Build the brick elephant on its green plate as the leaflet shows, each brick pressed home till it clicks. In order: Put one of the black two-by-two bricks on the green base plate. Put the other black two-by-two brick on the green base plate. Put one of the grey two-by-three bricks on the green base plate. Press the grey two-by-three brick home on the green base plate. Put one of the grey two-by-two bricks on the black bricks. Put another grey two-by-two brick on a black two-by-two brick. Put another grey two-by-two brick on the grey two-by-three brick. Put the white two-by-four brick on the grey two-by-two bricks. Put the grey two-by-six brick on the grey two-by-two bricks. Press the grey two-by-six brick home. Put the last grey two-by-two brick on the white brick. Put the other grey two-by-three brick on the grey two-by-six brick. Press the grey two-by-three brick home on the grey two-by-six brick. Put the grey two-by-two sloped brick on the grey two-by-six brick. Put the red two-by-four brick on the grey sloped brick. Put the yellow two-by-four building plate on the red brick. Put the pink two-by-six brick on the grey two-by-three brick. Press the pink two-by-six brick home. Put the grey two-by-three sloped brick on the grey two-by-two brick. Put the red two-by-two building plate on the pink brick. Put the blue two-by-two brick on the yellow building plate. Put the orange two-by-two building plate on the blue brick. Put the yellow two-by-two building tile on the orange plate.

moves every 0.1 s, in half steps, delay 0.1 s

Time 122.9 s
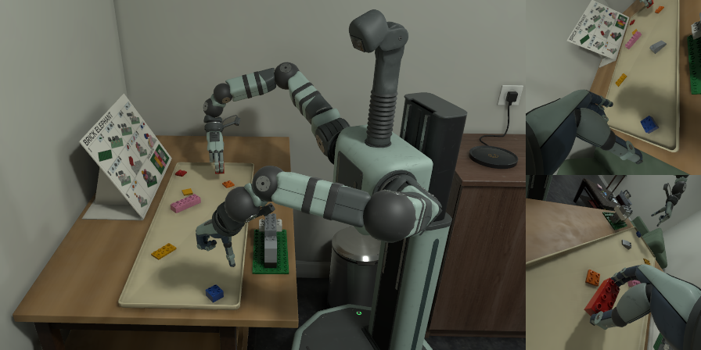C528 R462682611500600500506500400058t513503605i520574605m506574605r492534552e521613640 L476663464500600500577500436059t512511603i513414605m505463563r492466556e559611424

R506450435500526500500e507550528
R509456429499528499500r500500498e501552523
R513466408500536500500e495552517
R519476392500544500500e490538507
R523486387499548501500r500501498e486520498
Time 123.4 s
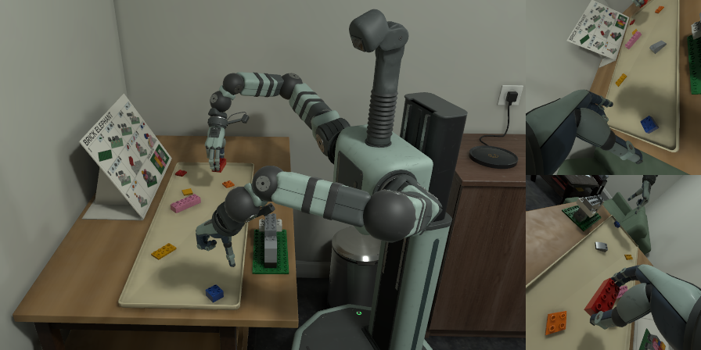C528 R464671590501600501476501403058t513503605i520574605m505574605r492534549e524624647 L476663464500600500577500436059t512511603i513414605m505463563r492466556e559611424

R527492386499548501500e477498487
R532496387499548501500e469468471
R537498387497548500500
R543498390497546500500r500501499
R549496392499546499500
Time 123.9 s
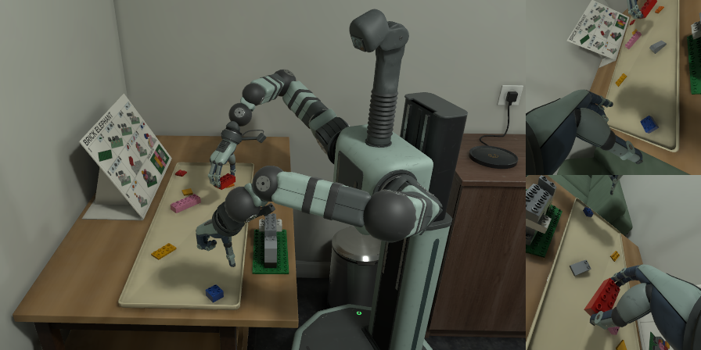C528 R473670559500600501436500423058t513503605i520574605m505574605r492535547e518619641 L476663464500600500577500436059t512511603i513414605m505463563r492466556e559611424

R555496395499548499500
R559498396499548499500
R563498397500548500500
R566498400499548501500e516420310
R570498399497548500500e536446315
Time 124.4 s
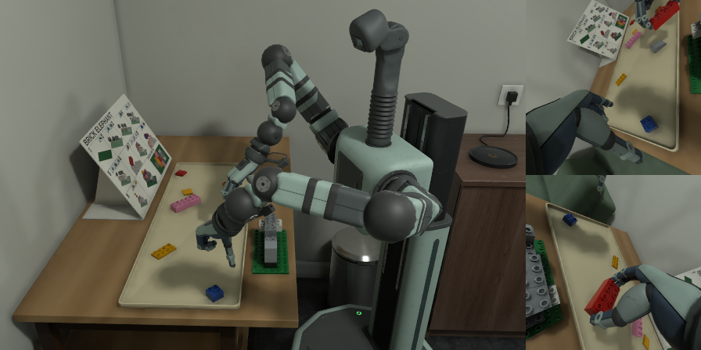C528 R488669530500600501410500457058t513503605i520574605m505574605r492536547e511590604 L476663464500600500577500436059t512511603i513414605m505463563r492466556e559611424

R569498403499546499500e554468328
R566498411500544500500e562486349
R561500426499538501500e555500379
R542504452499524501500
R523508475499514499500
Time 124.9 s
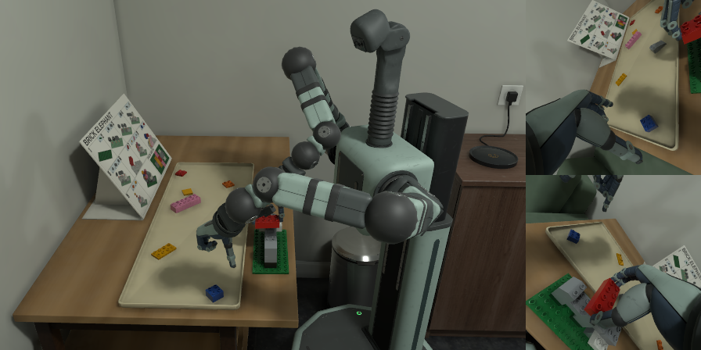C528 R506670506500600500400500495058t513503605i520574605m505574605r492536547e525581561 L476663464500600500577501436059t512511603i513414605m505463563r492466556e559611424

R508512491
R503512500
hold
hold
hold
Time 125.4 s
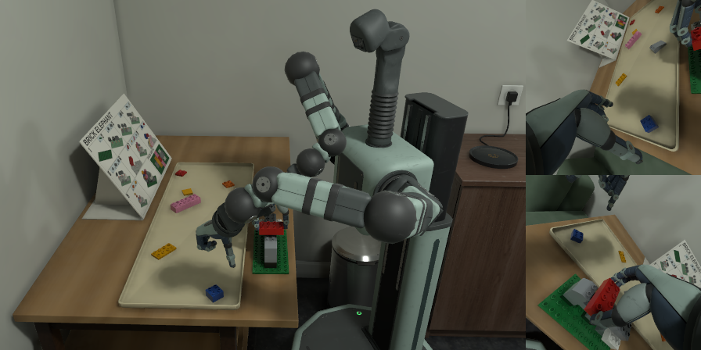C528 R507672504500600500400500499058t513503605i520574605m505574605r492536547e527583554 L476663464500600500577500436059t512511603i513414605m505463563r492466556e559611424

hold
hold
hold
R500500503
R499500507
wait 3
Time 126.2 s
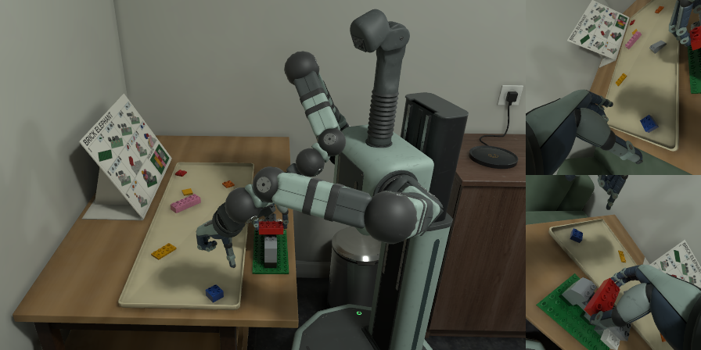C528 R507672505500600500400500499058t513503605i520574605m505574605r492536547e527583555 L476663464500600500577500436059t512511603i513414605m505463563r492466556e559611424

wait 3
R500504503
R501508501497502500500
R501510501
R500510500
R500506503
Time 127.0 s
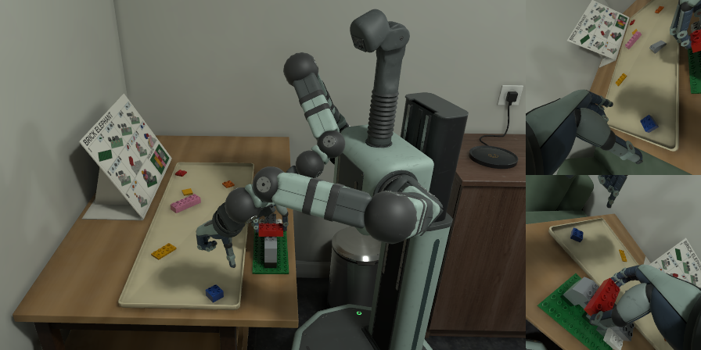C528 R507674504501600499400501500058t513503605i520574605m505574605r492536547e526584554 L476663464500600500577500436059t512511603i513414605m505463563r492466556e559611424

R502502507
R502500504
R501500499
R501502501
hold
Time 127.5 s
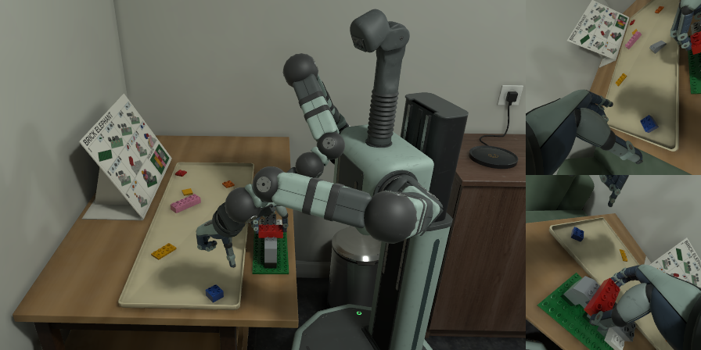C528 R507675504500600499400500500058t513503605i520573605m505574605r492536547e526584553 L476663464500600500577500436059t512511603i513414605m505463563r492466556e559611424

R502502504
R500504503
hold
hold
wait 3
R503504503499498501500
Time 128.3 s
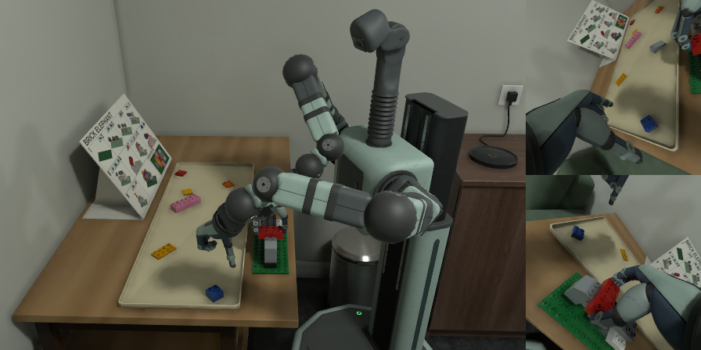C528 R507676505501600499400501500058t513503605i520573605m505574605r492536547e526584553 L476663464500600500577500436059t512511603i513414605m505463563r492466556e559611424

R503508503
R503512503
R504512504
R500508503
R494502503
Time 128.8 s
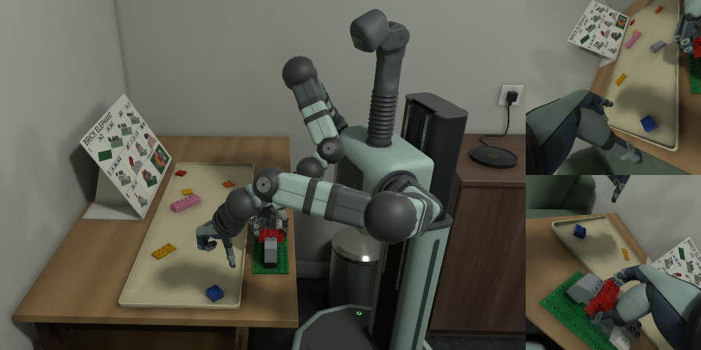C528 R507678505500600498400500499058t513503605i520573605m505573605r492536547e525585552 L476663464500600500577500436059t512511603i513414605m505463563r492466556e559611424

R499500504
R506500503
hold
R503500500
R499500501
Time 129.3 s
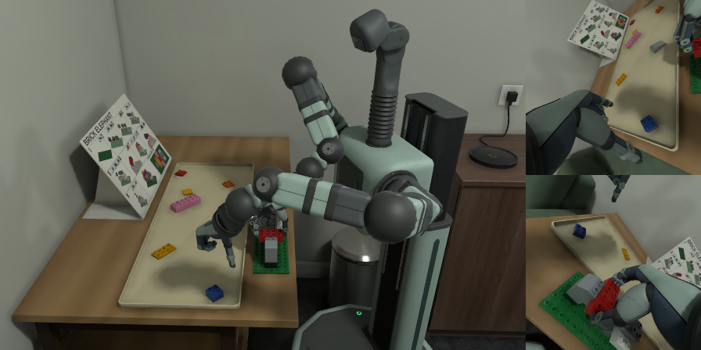C528 R507679505500600498400500499058t513503605i520573605m505573605r492536547e525585552 L476663464500600500577500436059t512511603i513414605m505463563r492466556e559611424

R494498503
R500498503
R509500503
R509506503
R501512501
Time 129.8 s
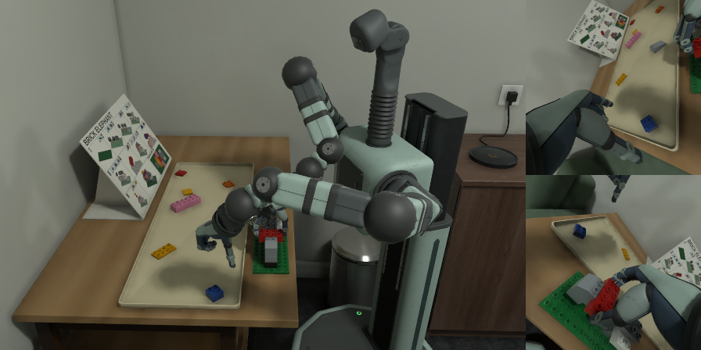C528 R507679505500600498400500499058t513503605i520573605m505573605r492536547e525585552 L476663464500600500577500436059t512511603i513414605m505463563r492466556e559611424

R499518501
R500520503
R500516503
hold
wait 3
R500508503t501516500i500493500m500493500
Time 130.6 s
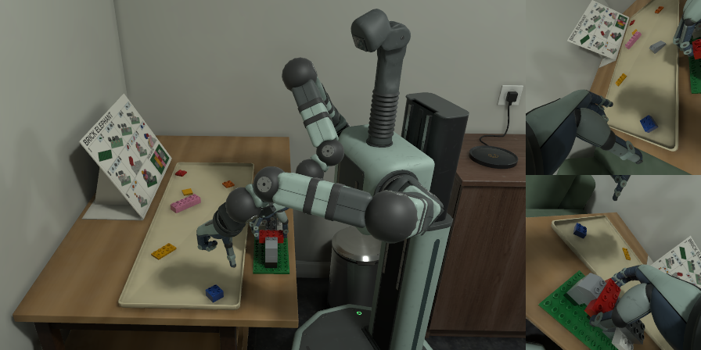C528 R507680505500600498400500499058t512502605i520572605m505572604r492536547e525586551 L476663464500600500577501436059t512511603i513414605m505463563r492466556e558611424

R500502503t500501500i500500501m500499500
R500500503t500499500i500501500m500501500
R503498503
R503498503t500500501i500501499m500501500
R503494503i500501500m500501500
